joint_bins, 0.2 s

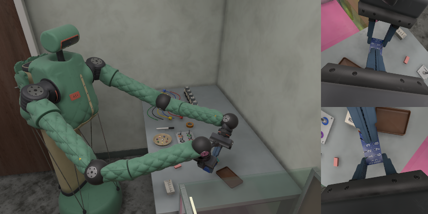R joints 62 15 -45 66 -118 92 -42, 1004 -46 120, 8 35 -93, 98 -22 1, 40. L joints 67 10 -41 49 -93 92 -75, 1022 5 156, -15 -69 -70, -98 21 0, 0. Torso joints 689. Camera 1194 -897 988, -40 76 -51, 89 45 -3

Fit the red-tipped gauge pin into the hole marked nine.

128 128 128 128 128 128 128 69 128 128 128 127 128 128 127 0 128
